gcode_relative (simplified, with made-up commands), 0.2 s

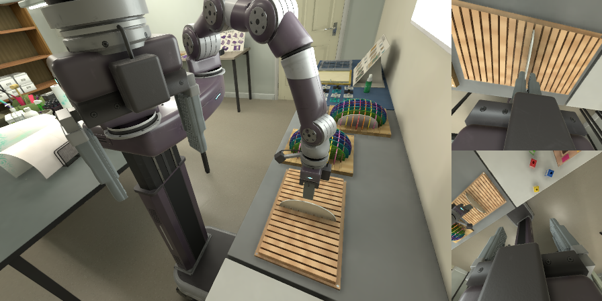R 290 -354 476, 0 0 -100, -43 -90 0, 94. L 452 -16 116, 0 1 -100, -6 -100 -1, 10. Base. Camera 451 -490 613, -39 72 -58, 91 39 -13

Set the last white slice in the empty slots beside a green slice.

T1 G91 G1 X0.2 Y0.5 Z0.1
T2 G91 G1 X0.2 Y-0.2 Z-22.7 A0.0 B0.0 C0.0 S9.8
